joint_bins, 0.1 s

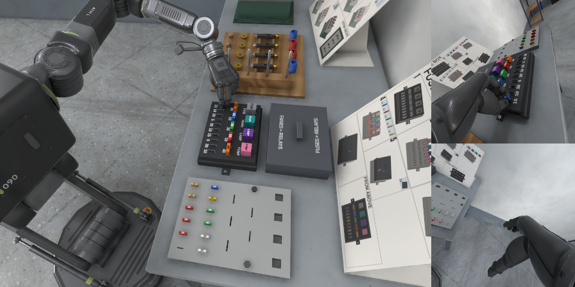R joints 143 51 -84 117 -80 98 -113, 395 -183 322, 0 0 -100, 100 0 0, 96, tips 15 -12 123, 21 106 124, 4 106 125, -13 107 122, -28 104 102. L joints 74 106 -78 104 140 -46 -65, 384 463 38, 15 -17 -97, -75 62 -22, 0, tips 14 -43 123, 24 -54 126, 6 -51 124, -10 -43 56, -22 -42 50. Torso joints 189. Base. Camera 663 -86 655, -30 51 -81, 90 43 -6

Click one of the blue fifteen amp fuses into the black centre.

128 128 128 128 128 128 128 255 128 128 128 128 128 128 128 128 128 128 128 128 128 128 128 128 128 128 128 128 128 128 1 128 128 128 128 128 128 128 128 128 128 128 128 128 128 128 128 128 128 128
